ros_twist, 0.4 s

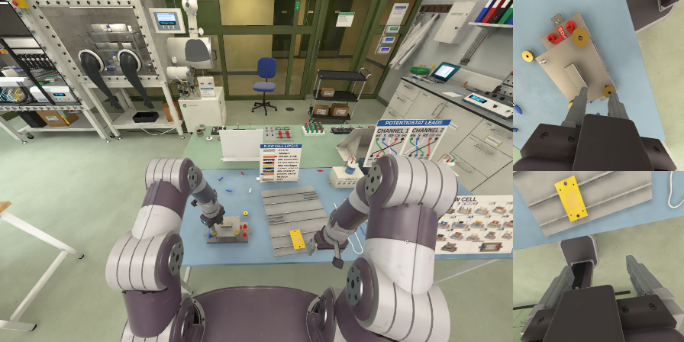R 288 -262 186, 1 0 -100, 0 -100 0, 94. L 430 182 128, 1 0 -100, -80 60 -1, 38. Base. Camera 25 -1 868, 72 -1 -69, -1 -100 0

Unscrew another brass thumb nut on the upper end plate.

right_twist: {linear: {x: 0.001, y: 0.000, z: 0.000}, angular: {x: 0.00, y: 0.00, z: 0.00}}
right_gripper: {position: 0.094}
left_twist: {linear: {x: -0.034, y: 0.031, z: -0.077}, angular: {x: -0.01, y: -0.01, z: -1.19}}
left_gripper: {position: 0.038}
cmd_vel: {linear: {x: 0.000, y: 0.000}, angular: {z: 0.000}}
